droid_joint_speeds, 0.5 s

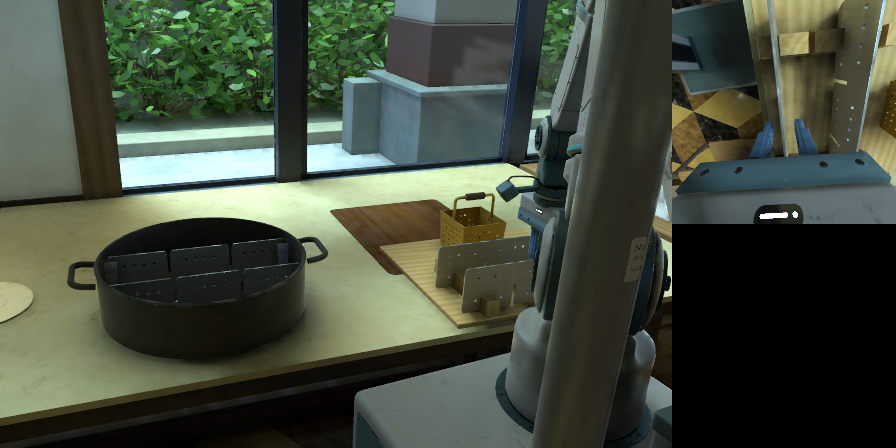R joints 44 23 8 128 -7 29 -116, 371 -228 70, 0 0 -100, 100 -7 0, 30. Torso joints 458. Camera -374 491 535, 84 -38 -37, -40 -91 2

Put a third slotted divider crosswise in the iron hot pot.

[0.00, -0.02, 0.00, 0.01, 0.00, -0.01, 0.00, 1.00, 0.000]
